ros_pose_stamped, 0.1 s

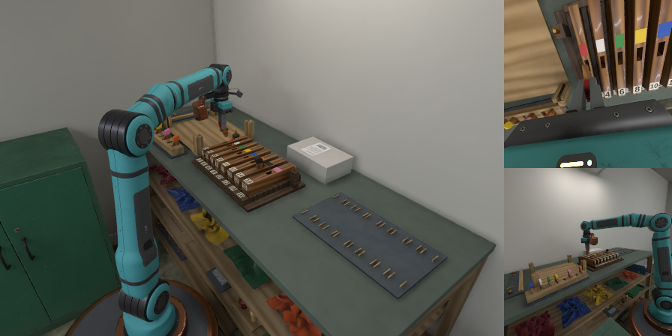R 579 364 1027, 0 0 -100, 6 -100 0, 8. Base. Camera -12 -847 1610, 45 73 -51, 85 -53 -1
pose: {position: {x: 0.5788, y: 0.3639, z: 1.0270}, orientation: {x: 0.999, y: 0.032, z: 0.002, w: 0.000}}
gripper: {position: 0.0084}
base: {forward: 0.0000, left: 0.0000, turn_left: 0.000}

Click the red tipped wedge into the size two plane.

pose: {position: {x: 0.5782, y: 0.3641, z: 1.0227}, orientation: {x: 1.000, y: 0.031, z: 0.002, w: -0.001}}
gripper: {position: 0.0000}
base: {forward: -0.0002, left: 0.0002, turn_left: 0.000}
